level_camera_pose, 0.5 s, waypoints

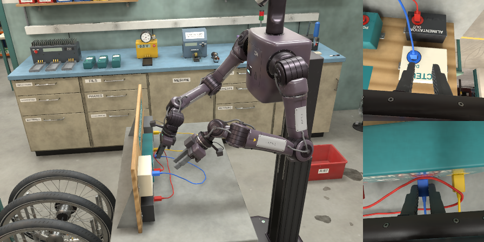R -138 900 1380, -42 91 -4, -8 0 100, 17. L -39 740 1072, -75 66 -6, 7 -1 -100, 29. Base. Camera 974, -1 46 89, 100 3 0
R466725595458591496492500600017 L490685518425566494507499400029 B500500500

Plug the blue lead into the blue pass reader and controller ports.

R470725595458591497493500600000
